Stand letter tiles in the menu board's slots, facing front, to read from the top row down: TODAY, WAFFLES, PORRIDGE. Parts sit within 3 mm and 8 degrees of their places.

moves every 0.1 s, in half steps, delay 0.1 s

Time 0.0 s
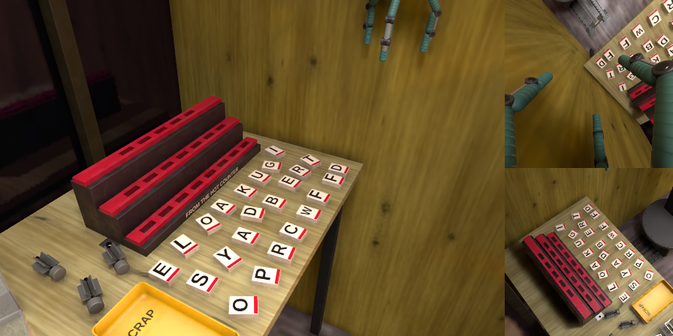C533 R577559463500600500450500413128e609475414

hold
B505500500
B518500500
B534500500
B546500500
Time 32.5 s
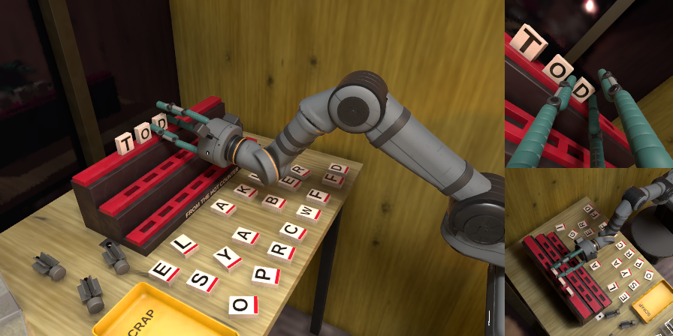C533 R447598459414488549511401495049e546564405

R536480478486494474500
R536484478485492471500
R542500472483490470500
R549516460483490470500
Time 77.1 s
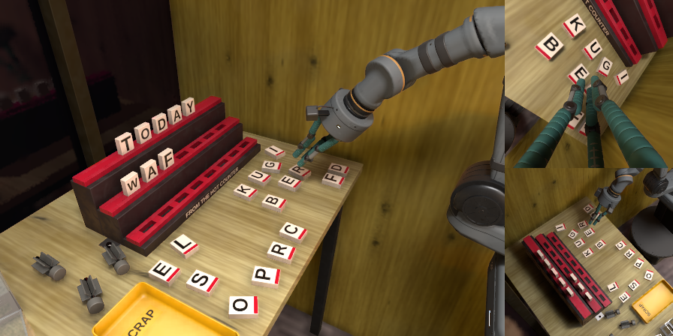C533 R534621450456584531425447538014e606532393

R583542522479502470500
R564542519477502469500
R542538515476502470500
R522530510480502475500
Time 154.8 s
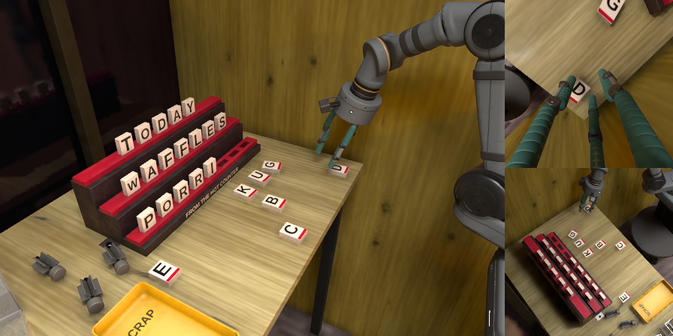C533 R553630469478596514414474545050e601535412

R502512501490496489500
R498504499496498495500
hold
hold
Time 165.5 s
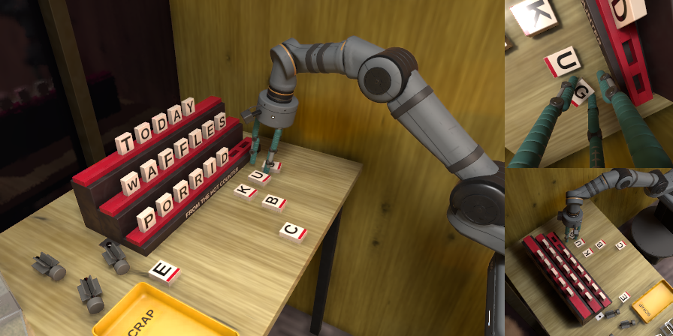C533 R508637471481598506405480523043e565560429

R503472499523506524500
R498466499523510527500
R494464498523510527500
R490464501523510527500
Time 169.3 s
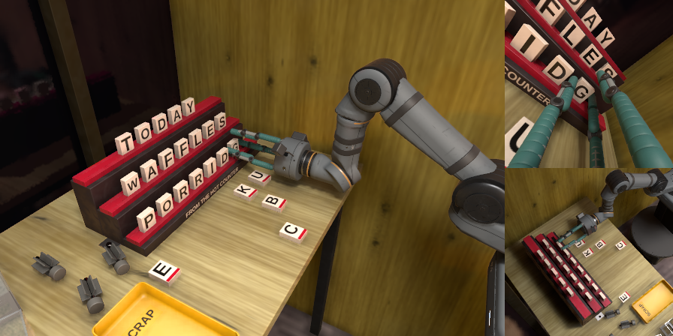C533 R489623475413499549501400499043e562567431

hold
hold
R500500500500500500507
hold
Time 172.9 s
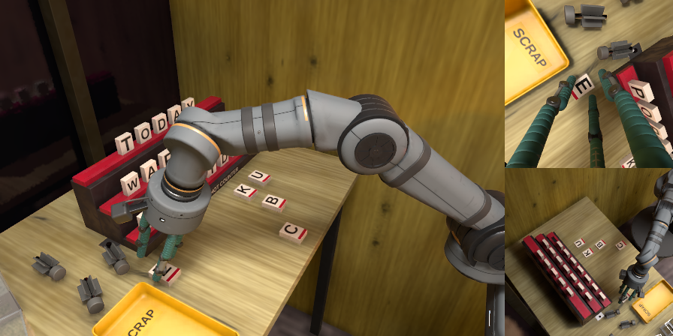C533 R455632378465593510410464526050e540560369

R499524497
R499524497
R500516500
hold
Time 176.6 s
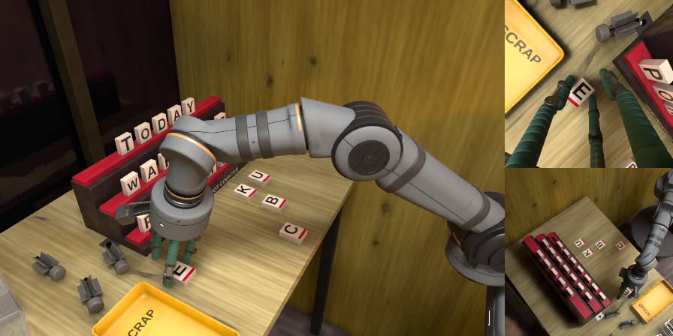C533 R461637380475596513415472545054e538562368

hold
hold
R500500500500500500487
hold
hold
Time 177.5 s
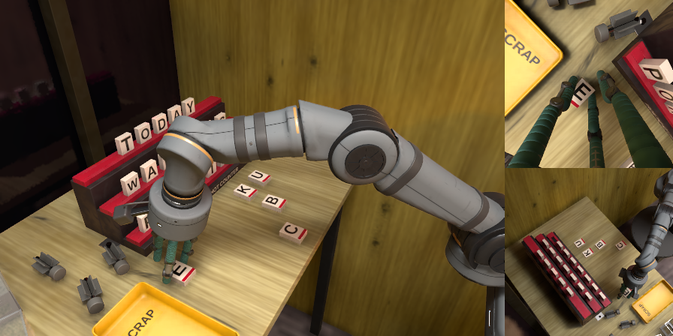C533 R460637380476596513416472546043e537564368

R500476500502500511500
R503450502504498519500
R510422511507496523500
R512406522508496524500
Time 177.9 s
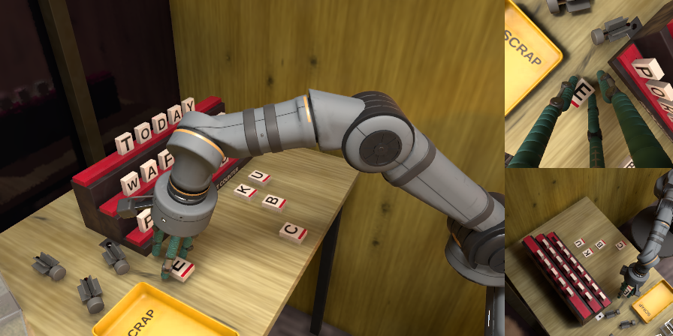C533 R460634380470594515418467546043e543556367

R515404536509498523500
R519410548509498520500
R523418560508498517500e563462531
R527424569511500516500
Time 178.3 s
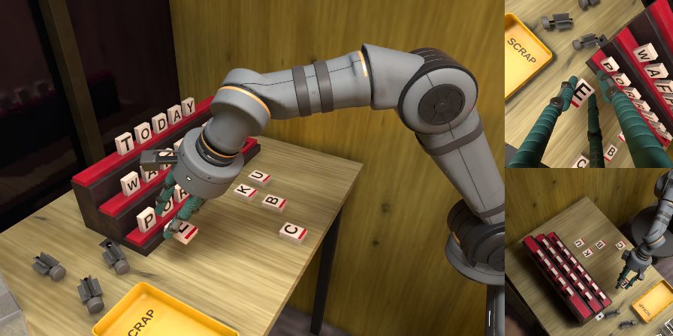C533 R464611387452585520425448540043e558543369

R529434578511500516500
R529442580511500516500
R532450587513502518500
R533458590513502518500
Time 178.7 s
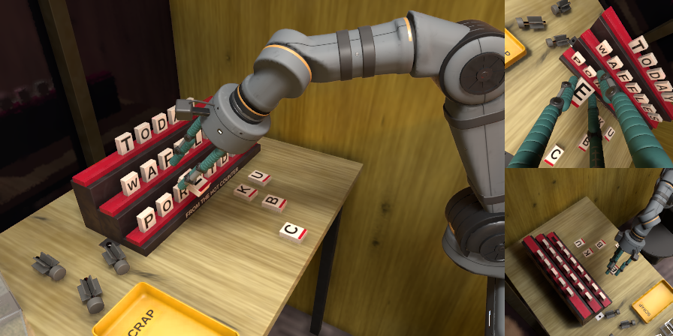C533 R470596404441576526433435535043e572536376

R532466591513502518500
R533472597513504518500
R535480598513504518500
R536488596513504518500
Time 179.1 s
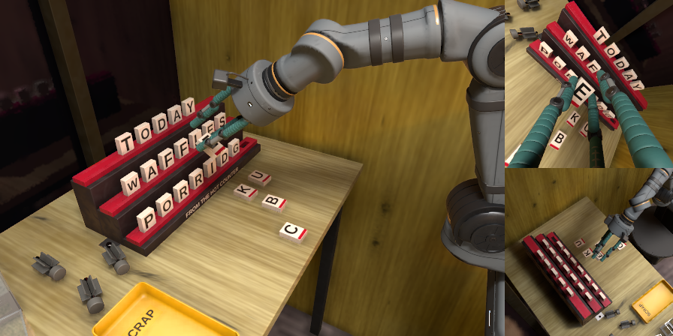C533 R478588424431564535443423529043e584533382

R535496598513504518500
R532504599513504518500
R532510599513504518500
R531518596513506518500
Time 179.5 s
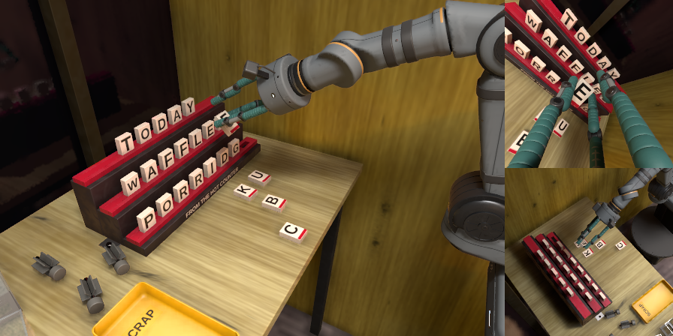C533 R484587443425552541454415524043e591533389

R528528594513504518500e482508539
R525538592511502519500
R522548588511502519500
R522554585511502519500
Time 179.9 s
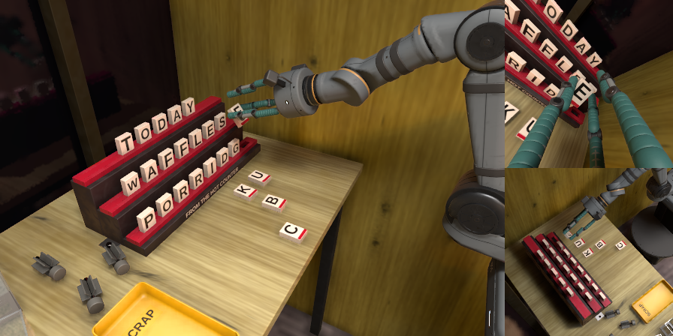C533 R492593467420536548468407516043e588535399

R513562572510502521500
R507572564511500524500
R500574548513498527500
R498568532515498529500
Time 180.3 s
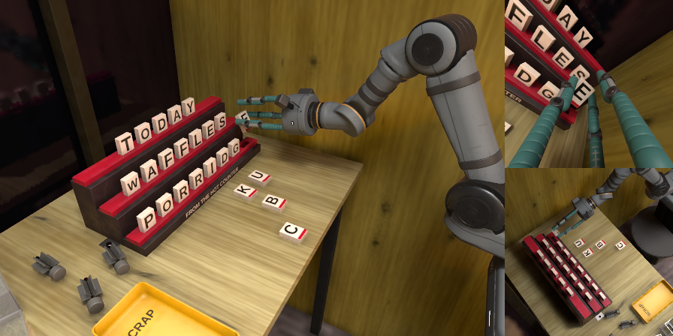C533 R495605482417521551481402510043e579545420

R496548514513496525500
R495528504511496519500
R498510499507498512500
hold
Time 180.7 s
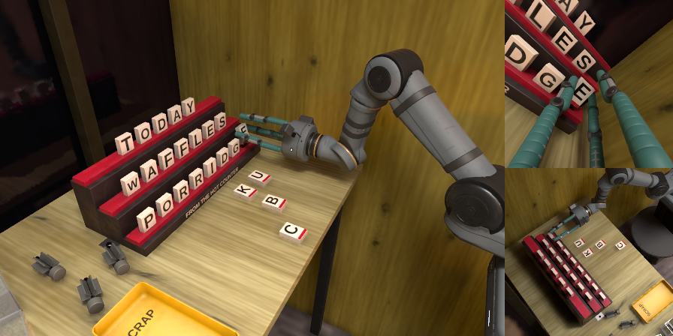C533 R495619489413498550502400499043e570564437

hold
hold
hold
R498506499
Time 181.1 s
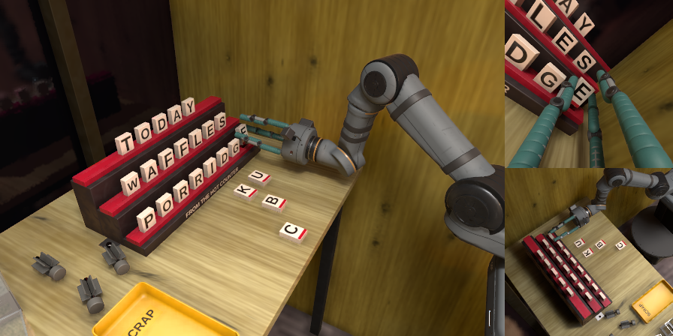C533 R495619488413496550503400498043e569566437

R500512500
R500516500
R502514501
R504512498
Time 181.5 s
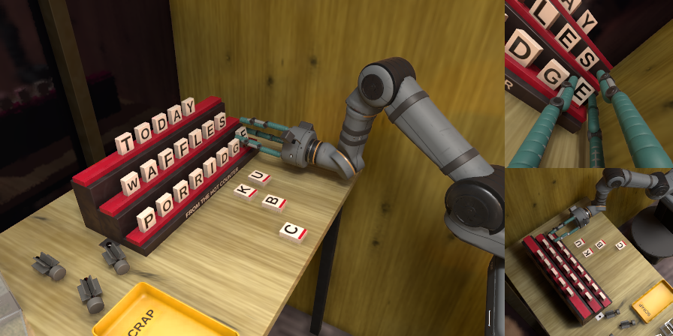C533 R495622488413496550503400498043e568567438

R507510497
R508510495
R508512495498500499500
hold
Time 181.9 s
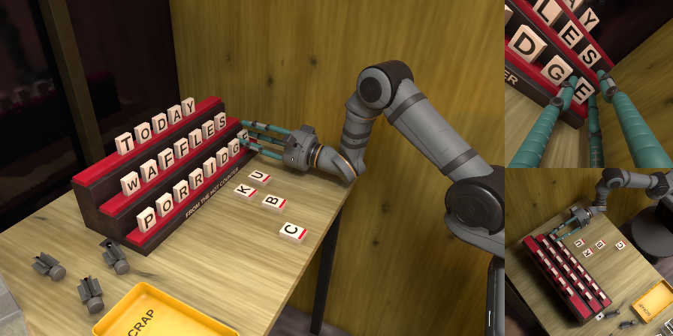C533 R496623488413496550504400498043e568569439

hold
hold
R500500500500500500500
hold
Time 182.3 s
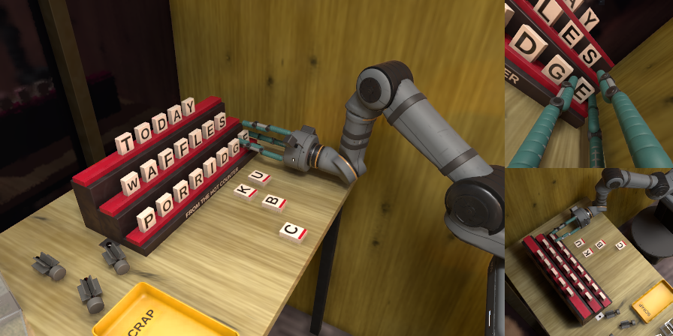C533 R496624488413495550504400498043e568570439

hold
hold
R500500500500500500507
hold
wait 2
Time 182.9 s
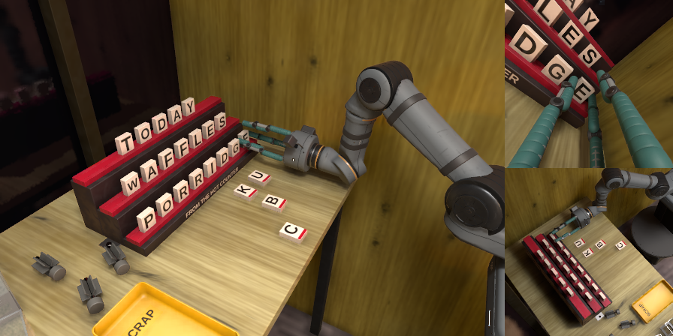C533 R496624488413495550505400498043e568570439

hold
hold
hold
R512496493494500491500
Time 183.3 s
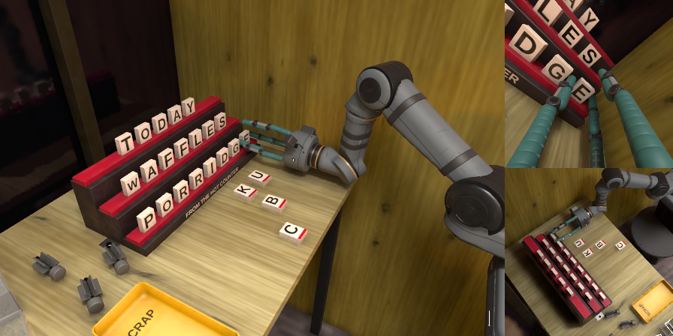C533 R496624488413495550504400498050e568570439

R530488483489500481500
R543470473489496481500
R546454465489490484500
R536444459491488485500
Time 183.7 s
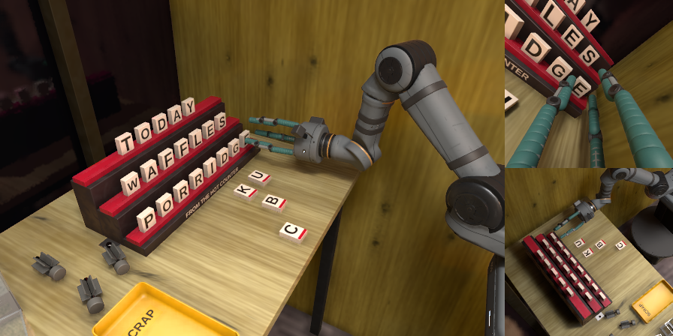C533 R503619483413509548493400505050e575558435

R525434454491488487500
R516430453493494488500
R514432459494504487500
R509448470496510488500
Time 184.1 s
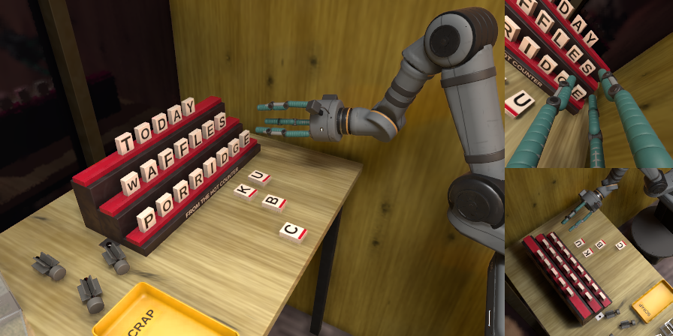C533 R509605474412520543483402511050e589541420

R507470485498512492500
R504488498499508494500
hold
hold
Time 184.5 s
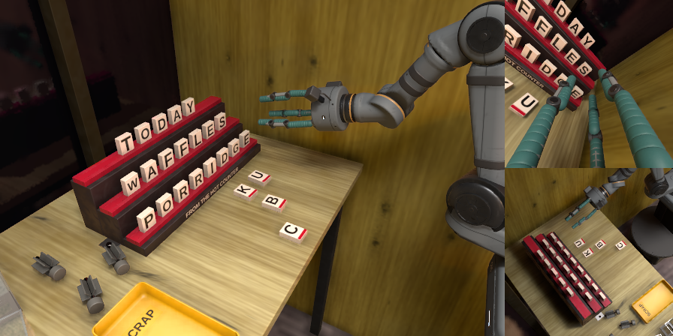C533 R510599470416526548478403514050e595534405

hold
hold
hold
hold
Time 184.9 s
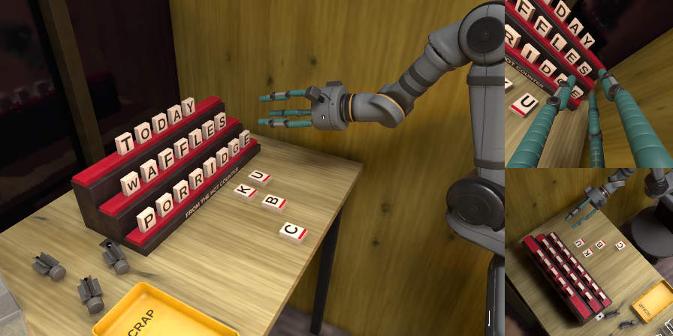C533 R510599471416526548478404514050e595534405

hold
hold
hold
hold
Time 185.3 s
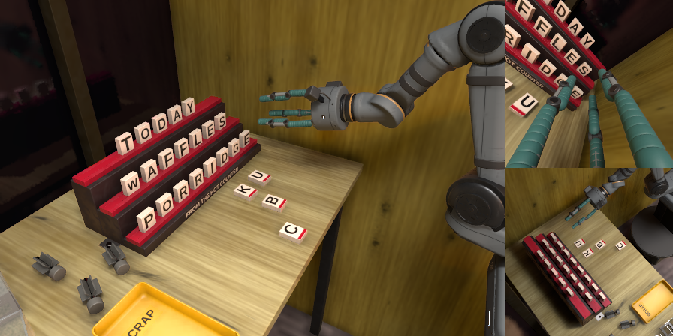C533 R510599471416526548478403514050e595534405

done
